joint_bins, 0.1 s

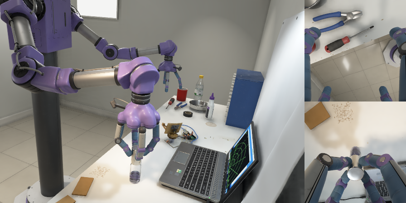R joints 27 40 71 82 -128 21, 581 -600 871, 0 0 -100, 97 22 0, 30, tips 0 -24 178, 25 0 178, 0 25 178, -25 0 179. L joints 49 0 55 48 -131 138, 736 259 892, 0 0 -100, 0 -100 0, 195, tips 0 110 179, 110 0 179, 0 -110 179, -110 0 179. Camera 592 -1235 1270, 4 95 -32, 100 -1 9

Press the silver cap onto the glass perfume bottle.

127 128 127 126 130 126 20 128 128 128 128 128 128 128 128 128 128 128 128 128 128 128 128 128 128 255 128 128 128 128 128 128 128 128 128 128 128 128
